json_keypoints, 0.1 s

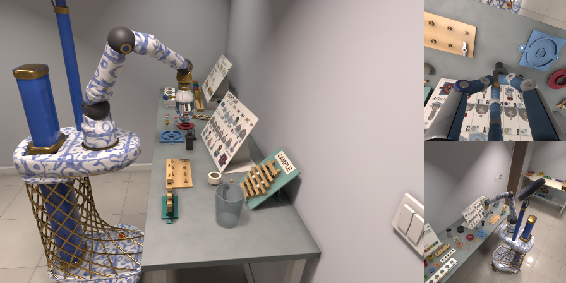R 439 88 183, 0 0 -100, 27 96 0, 10, tips 0 -11 146, 13 7 146, -11 7 146. Base. Camera 375 -1176 701, 15 88 -45, 99 -14 5
{"arm": {"points": [438.8, 88.4, 303.4, 435.0, 73.5, 183.5, 443.1, 102.3, 183.4], "thumb": [0.0, -11.0, 146.3], "index": [12.6, 7.1, 145.9], "middle": [-11.5, 6.9, 146.2]}, "base": [0.0, 0.0, 0.000]}

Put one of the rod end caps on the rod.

{"arm": {"points": [445.6, 25.0, 316.2, 442.5, 13.9, 196.4, 448.9, 32.9, 196.1], "thumb": [0.0, -3.3, 142.7], "index": [2.4, 1.4, 140.5], "middle": [-1.3, 0.9, 140.8]}}
